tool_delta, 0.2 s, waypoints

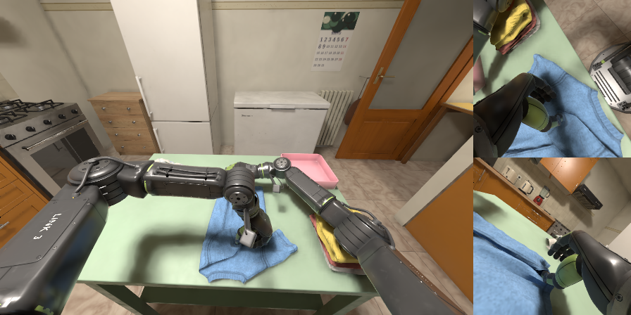R -30 471 462, -61 79 5, -79 -61 6, 34, tips 15 22 124, 21 71 125, 4 72 125, -12 72 122, -28 74 109. L 31 471 230, -38 93 -3, -92 -38 -6, 34, tips 15 -22 124, 21 -71 125, 4 -71 126, -12 -72 121, -28 -74 110. Base. Camera 1310, 0 58 81, 100 0 0

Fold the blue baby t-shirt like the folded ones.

R498496442513500499499t500500500i500500500m501501499r500500499l500500500 L493518465501500500501t500500500i500500500m500500500r500500500l500500500 B500500500
